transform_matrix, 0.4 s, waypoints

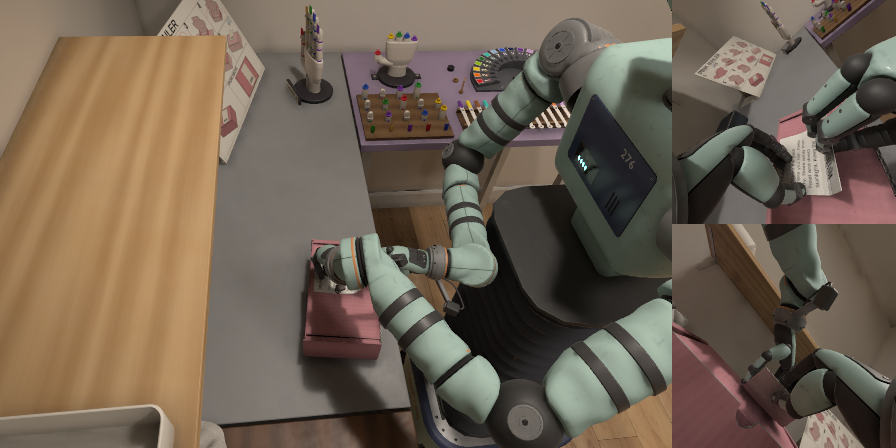R 444 -1 95, 81 -14 -57, 57 -7 82, 0, tips 13 38 102, 16 45 104, 3 46 105. L 508 5 80, -2 4 -100, -46 89 4, 28, tips 13 -18 104, 18 -58 105, 4 -59 105. Base. Camera 591 481 837, -11 -62 -77, -99 11 5
right matrix: 0.153 0.571 0.807 0.444 0.988 -0.069 -0.139 -0.001 -0.024 0.818 -0.574 0.095; gripper: 0.000; thumb: 0.013 0.038 0.102; index: 0.016 0.045 0.104; middle: 0.003 0.046 0.105
left matrix: -0.888 -0.460 -0.018 0.508 -0.461 0.887 0.038 0.005 -0.002 0.042 -0.999 0.080; gripper: 0.028; thumb: 0.013 -0.018 0.104; index: 0.018 -0.058 0.105; middle: 0.004 -0.059 0.105
base: 0.000 0.000 0.000

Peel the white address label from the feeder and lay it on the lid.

right matrix: 0.154 0.571 0.807 0.444 0.988 -0.069 -0.140 -0.001 -0.024 0.818 -0.574 0.094; thumb: 0.013 0.035 0.102; index: 0.016 0.048 0.104; middle: 0.003 0.048 0.105
left matrix: -0.892 -0.451 -0.020 0.507 -0.452 0.891 0.045 0.006 -0.002 0.049 -0.999 0.072; gripper: 0.029; thumb: 0.013 -0.020 0.104; index: 0.018 -0.061 0.106; middle: 0.004 -0.062 0.107
base: 0.001 0.000 0.000
